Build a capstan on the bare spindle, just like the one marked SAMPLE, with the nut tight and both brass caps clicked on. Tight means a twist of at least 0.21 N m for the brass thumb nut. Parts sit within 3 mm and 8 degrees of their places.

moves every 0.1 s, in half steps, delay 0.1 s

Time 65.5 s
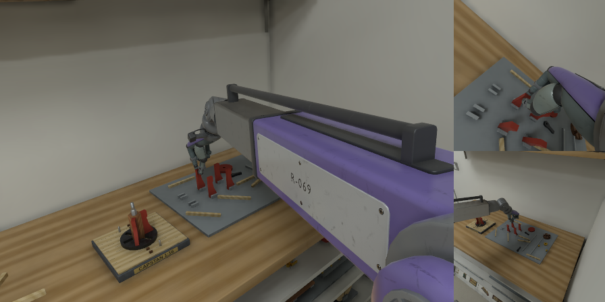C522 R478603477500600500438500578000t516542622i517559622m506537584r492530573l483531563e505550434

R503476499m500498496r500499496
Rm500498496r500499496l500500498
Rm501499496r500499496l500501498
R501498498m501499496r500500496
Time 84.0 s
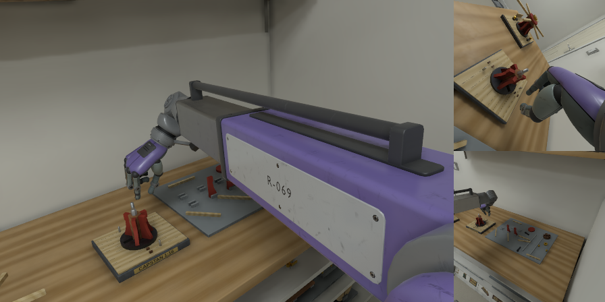C522 R449596434483597519421498439007t515529622i516566623m507537586r492531578l481532570e486545421

R576504575490574493500
R578504574491574496500
R580502574491574496500
R585504574490574498500
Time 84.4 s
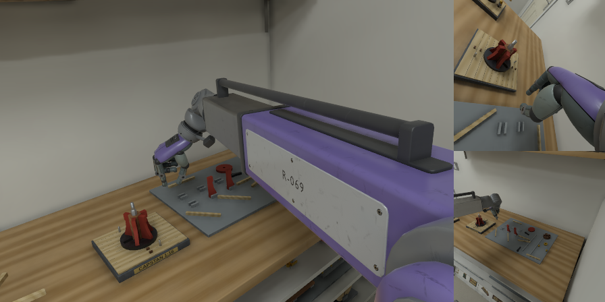C522 R464597449495599516401498484007t515529622i516566623m507537586r492531578l481532570e499546425

R586504571489574499500
R588504567488572501500
R591504566490574502500
R591504564490574502500
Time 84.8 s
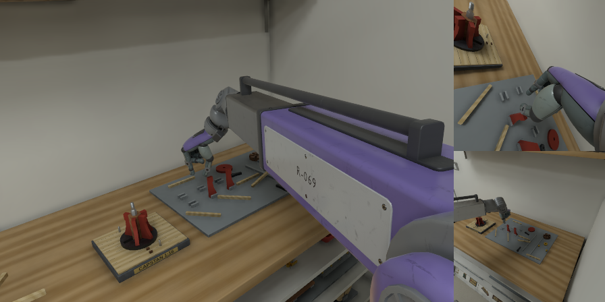C522 R481598463501600508406499534007t515529622i516566623m507537586r492531578l481532570e512546428

R591504562492572503500
R583504554494564504500
R564504538496548505500
R540502523497530503500
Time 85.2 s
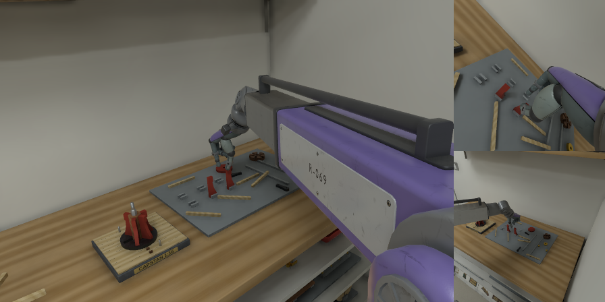C522 R498599475500600501431500572007t515529622i516566623m507537586r492531578l481532570e523547432

R519500511500514500500
hold
hold
R501498498500500500500
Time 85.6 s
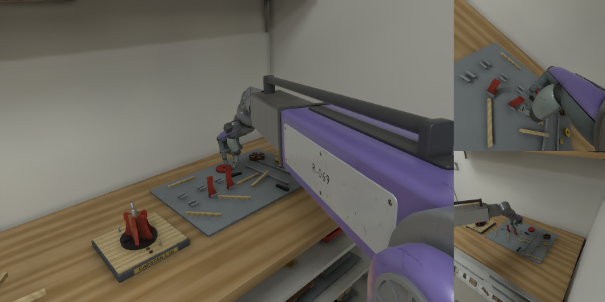C522 R501599477499600500438500579007t515529622i516566623m507537586r492531578l481532570e525547433

hold
hold
R500508496
R501518494501500498500
R500526496
